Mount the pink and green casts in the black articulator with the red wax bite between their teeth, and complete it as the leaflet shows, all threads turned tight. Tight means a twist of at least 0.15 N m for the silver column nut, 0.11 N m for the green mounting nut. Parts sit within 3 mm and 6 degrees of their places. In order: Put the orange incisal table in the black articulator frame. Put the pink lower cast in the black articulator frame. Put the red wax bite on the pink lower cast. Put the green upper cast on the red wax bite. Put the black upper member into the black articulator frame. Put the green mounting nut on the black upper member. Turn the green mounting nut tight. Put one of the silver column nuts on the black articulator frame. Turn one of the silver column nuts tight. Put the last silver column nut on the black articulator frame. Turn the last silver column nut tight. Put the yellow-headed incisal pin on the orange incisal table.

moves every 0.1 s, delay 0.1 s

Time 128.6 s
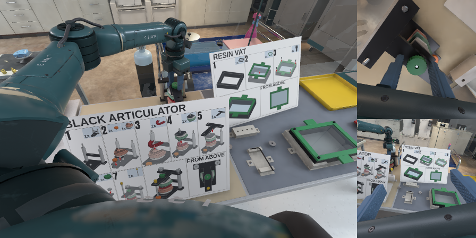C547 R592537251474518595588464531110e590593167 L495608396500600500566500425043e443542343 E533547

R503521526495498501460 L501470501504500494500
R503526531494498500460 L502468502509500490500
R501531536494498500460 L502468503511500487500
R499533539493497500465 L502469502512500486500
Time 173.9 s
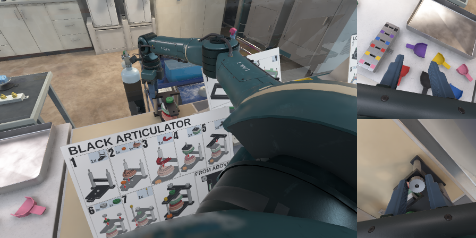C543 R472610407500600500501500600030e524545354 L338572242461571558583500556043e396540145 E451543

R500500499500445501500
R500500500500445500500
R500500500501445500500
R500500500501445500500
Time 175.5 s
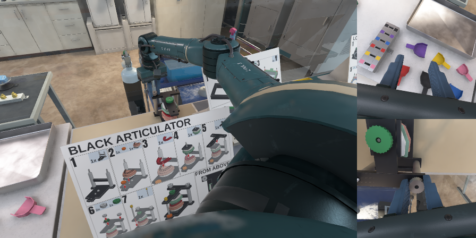C543 R472610407500600500418500443024e525546354 L338572242461571558583500556043e396540145 E451543

R500500500500502500500
R500500500500519500500
R500500500500540500500
R500500500500552500500
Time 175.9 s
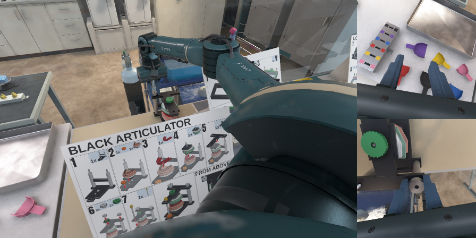C543 R472610407500600500405500470023e525546354 L338572242461571558583500556043e396540145 E451543

R501500500500555500500
R501500500499556500500e499496501
R501500500499555500500
R501500500500555499500
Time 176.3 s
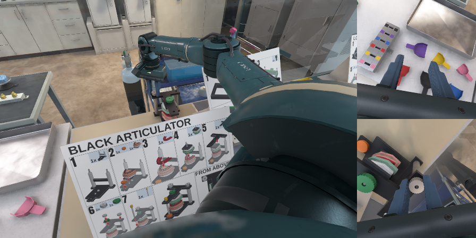C543 R472610407500600500413500549023e525544354 L338571242461571558583500556043e396540145 E451543

R501500500500555499500
R502500500499556500500
R502500500499556500500
R502501500499555499500
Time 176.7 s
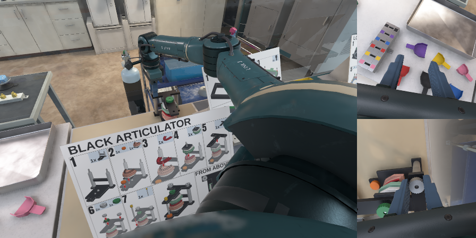C543 R472610407499600500477499597023e525545354 L338571242461571558583500556043e396540145 E451543

R502501499499555499500
R502501499499556499500
R502501499499556500500
R502501499499555500500
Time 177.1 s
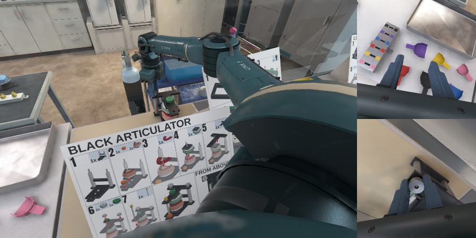C543 R472610407500600501555499583023e525545354 L338571242461571558583500556043e396540144 E451543

R502501498498555500500
R502501498498555499500
R502501498498555499500
R502500498499555500500
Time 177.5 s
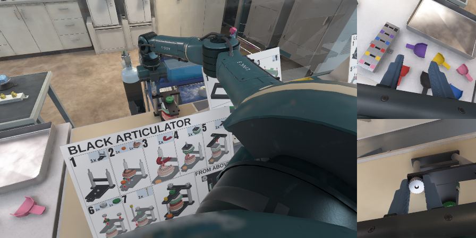C543 R472610407500600500599500517023e524545354 L338571242461571558583500556043e396540144 E451543

R501500498499556500500
R501501498499556500500
R501501498499555499500e498497500
R501500498499555500500
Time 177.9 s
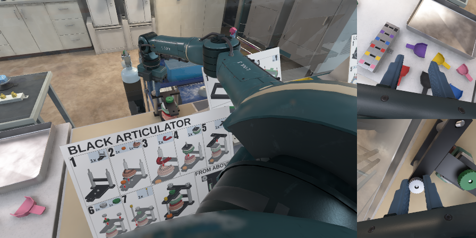C543 R472610407500600501579500438023e525545354 L338572242461571558583500556043e396540144 E451543

R501500498499555500500
R500500498499555500500
R500500498499555500500
R500500499498555500500
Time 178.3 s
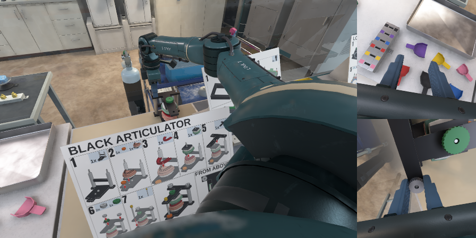C543 R472610407500600501509501400023e525544354 L338572242461571558583500556043e396540144 E451543

R500500499498554500500
R500500499499537500500
R500500499500515500500
R500500499500503500500
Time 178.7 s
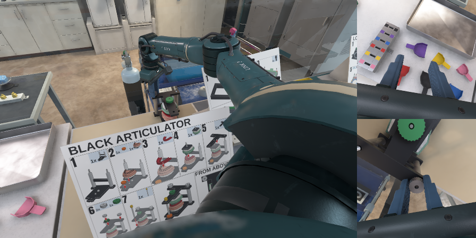C543 R472610407500600500457500410023e525545354 L338572242461571558583500556043e396540144 E451543

hold
R500500500500500500510
R500500500500500500507
hold
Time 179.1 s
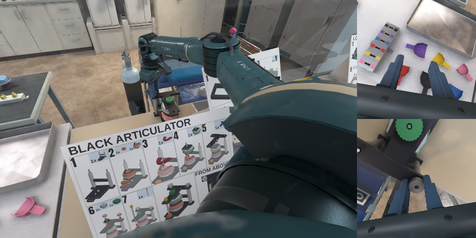C543 R472610407500600500456500410031e525545354 L338572242461571558583500556043e396540145 E451543

hold
R500500500500498500500
R500500500500481500500
R500500500500460500500
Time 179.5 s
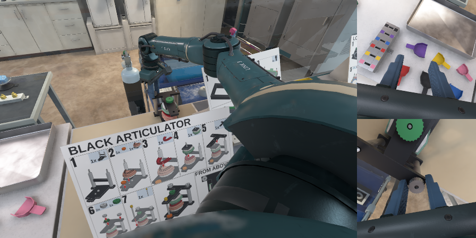C543 R472610407500600500467500406030e525545354 L338572242461571558583500556043e396540145 E451543

R500500500500448500500
R500500500500445500500
R500500500500445500500
R500500500500445501500
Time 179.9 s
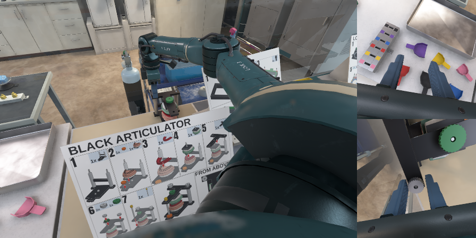C543 R472610407500600500544500410030e524545354 L338572242461571558583500556043e396540145 E451543

R500500500501445501500
R500500501501445500500
R500500501501445500500
R499500500500445500500
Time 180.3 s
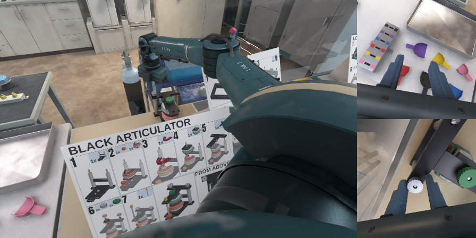C543 R472610407500600500596500471030e524545354 L338572242461571558583500556043e396540145 E451543

R500500500500445500500
R500500500500445500500e499498500
R500500500500445501500
R499499500500445501500
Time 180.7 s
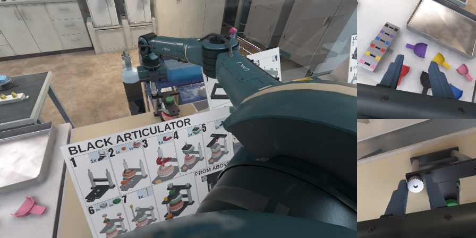C543 R472610407500600500587500550030e524545354 L338572242461571558583500556043e396540145 E451543

R500500500501445500500
R500501500501444500500
R500500500500445500500
R500500500500445500500
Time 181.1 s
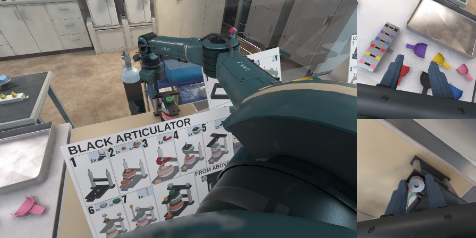C543 R472610407500600500522500598030e524545354 L338571242461571558583500556043e396540145 E451543

R500500500500445501500
R500500500500445501500
R500500499500445500500
R500500499501445500500
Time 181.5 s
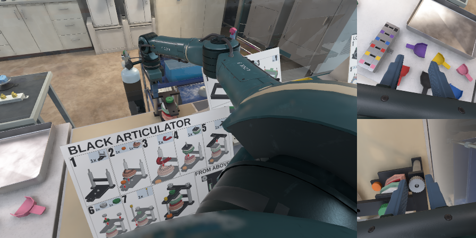C543 R472610407500600500444500583030e524546354 L338571242461571558583500556043e396540145 E451543

R500500500500445500500
R501500500500445500500
R500500500500444500500
R500500500500445500500e500497499
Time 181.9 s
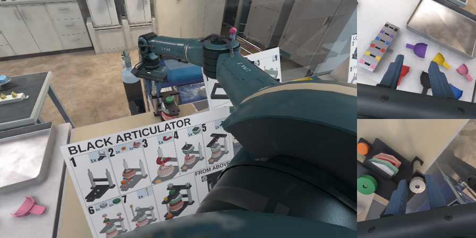C543 R472610407500600500401500515030e525546354 L338572242461571558583500556043e396540145 E451543

R500500500500445500500
R500500500500446501500
R500500500500463501500
R500500500500485500500
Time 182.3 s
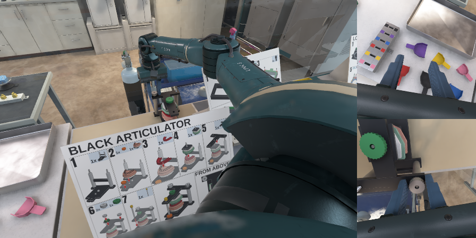C543 R472610407500600500416500446030e525546354 L338572242461571558583500556043e396540145 E451543

hold
R500500500500500500489
hold
hold
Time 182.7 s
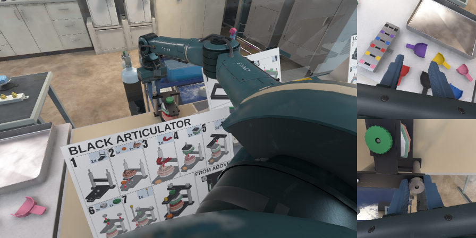C543 R472610407500600500417500444024e525546354 L338572242461571558583500556043e396540145 E451543

hold
R500500500500502500500
R500500500500519500495
R500500500500540500500
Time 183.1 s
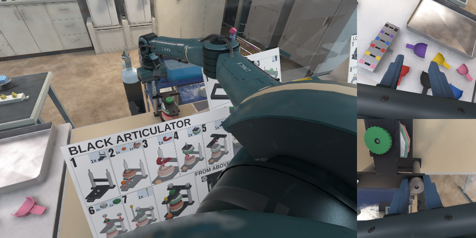C543 R472610407500600500412500453023e525546354 L338572242461571558583500556043e396540144 E451543

R500500500500552499500
R501500500500555499500
R501500500500555500500
R501500500499555500500
